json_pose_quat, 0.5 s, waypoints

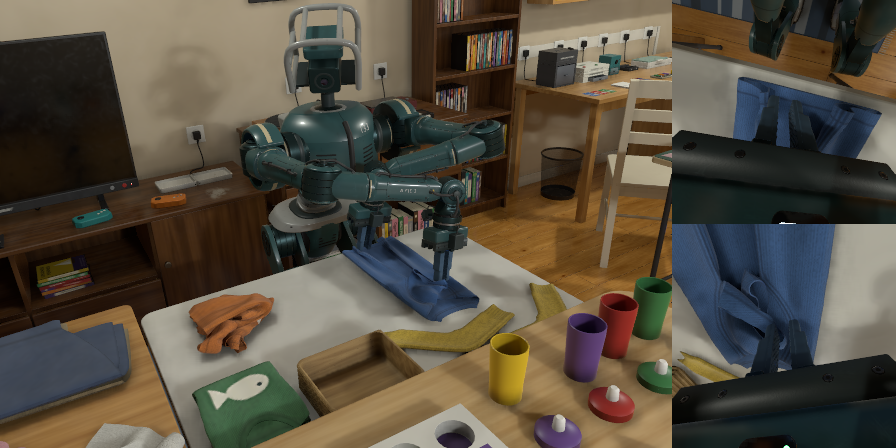R 494 47 793, 13 -19 -97, -15 97 -20, 14. L 235 -17 785, -10 -16 -98, 0 99 -16, 14. Base. Camera 1433 -692 1496, -81 40 -42, 47 88 -6
{"right": {"position": [0.494, 0.047, 0.793], "rotation": [0.058, -0.082, 0.990, -0.098], "gripper": 0.014}, "left": {"position": [0.235, -0.017, 0.785], "rotation": [0.052, -0.002, -0.995, 0.079], "gripper": 0.014}, "base": [0.000, 0.000, 0.000]}

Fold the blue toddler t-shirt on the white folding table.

{"right": {"position": [0.494, 0.070, 0.793], "rotation": [0.048, -0.074, 0.995, -0.049]}, "left": {"position": [0.237, 0.009, 0.785], "rotation": [0.038, -0.009, -0.999, 0.037]}, "base": [-0.001, 0.000, 0.000]}
